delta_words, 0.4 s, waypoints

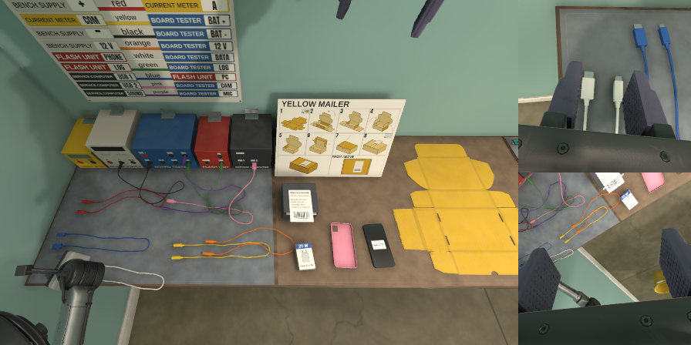R 172 180 355, 0 100 0, 90 0 -43, 94. L -596 749 87, -83 54 18, 22 1 98, 40. Base. Camera 823, 0 88 48, 100 0 0

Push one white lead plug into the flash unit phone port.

R up 1 L left 10 down 10 near 12 ccw 1 B500500500
